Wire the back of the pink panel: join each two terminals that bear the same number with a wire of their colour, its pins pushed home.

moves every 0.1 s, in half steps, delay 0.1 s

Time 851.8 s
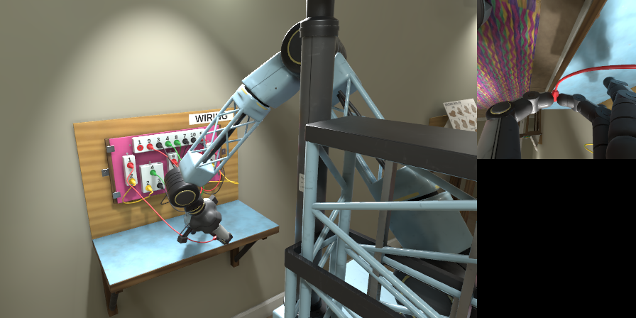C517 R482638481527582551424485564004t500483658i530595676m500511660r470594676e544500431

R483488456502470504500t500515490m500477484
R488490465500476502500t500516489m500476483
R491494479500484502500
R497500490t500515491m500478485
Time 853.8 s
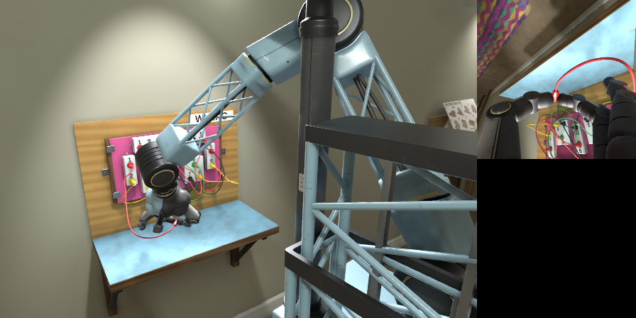C517 R452613463498582558401489512004t500483658i530595676m500511661r470595676e549489416

R459450507500466486500t500514491m500478485
R463452512502468482500t500516489m500476483
R470456520505470477500
R471460526507472475500t500517489m500474483
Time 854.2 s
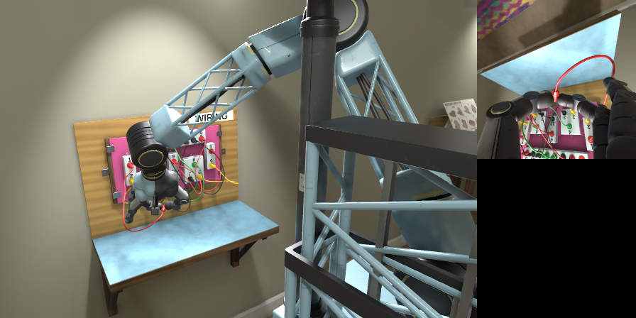C517 R444603464494582557401501489004t500483658i530595676m500511661r470595676e551488417

R473460527507474473500
R475460529509474471500
R478462531509476471500
R476462531511476471500
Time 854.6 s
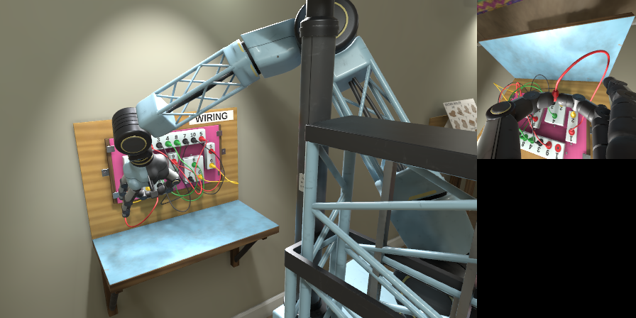C517 R438594470499580560407521471004t500483659i530595676m500510661r470595676e547491419

R476462537513478470500
R478462539513480470500
R479464545514484468500
R480464551516486468500
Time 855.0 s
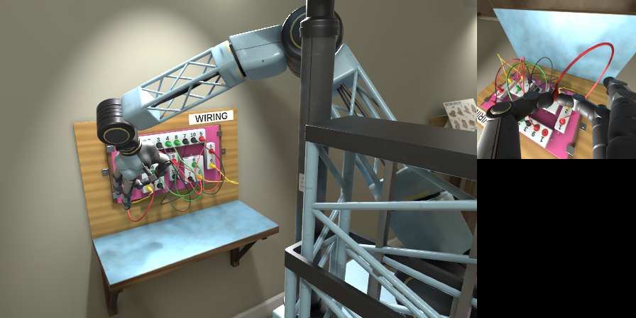C517 R434586478507575566419543460004t500483659i530595676m500510661r470595676e541495421

R478468555518490470500
R479466557517492472500
R479470559513494476500
R479474561510496481500e447546512
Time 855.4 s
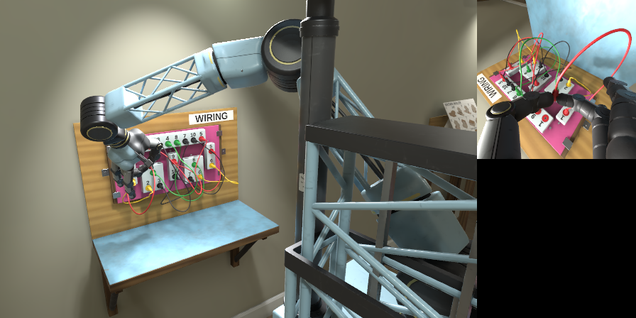C517 R429578489517565574434563460004t500483659i530595676m500510661r470595676e531501422

R479480559507498487500
R478486555503500494500
R483490546
R488494536
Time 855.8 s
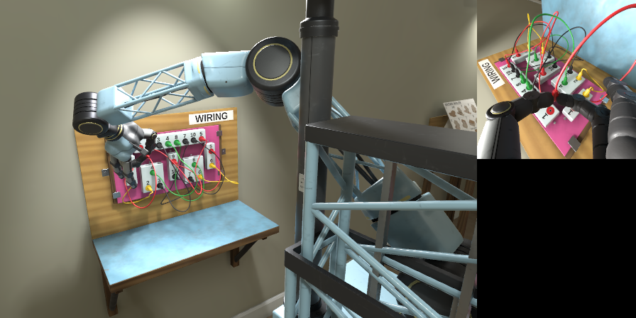C517 R424574500522561576439569461004t500483659i530595676m500510661r470595676e524509426

R493498525t500516490i500499500m500476484r500499500
R496498515t500513492i500497501m500481488r500497501
Rt500509494i500496501m500487492r500496502
R502500504i500499501r500499501
